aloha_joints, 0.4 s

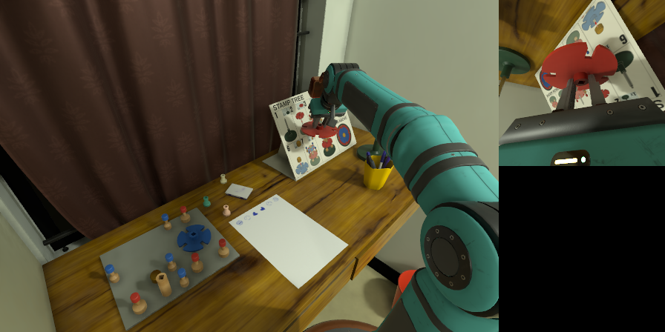R joints 50 -10 101 3 57 -5, 457 -459 211, 37 -38 -85, 72 70 0, 25. Camera 119 359 617, 52 -64 -56, -79 -61 -4
[0.873, -0.180, 1.762, 0.045, 1.001, -0.084, 0.22]

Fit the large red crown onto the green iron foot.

[1.014, -0.048, 1.620, 0.034, 1.004, -0.068, 0.00]
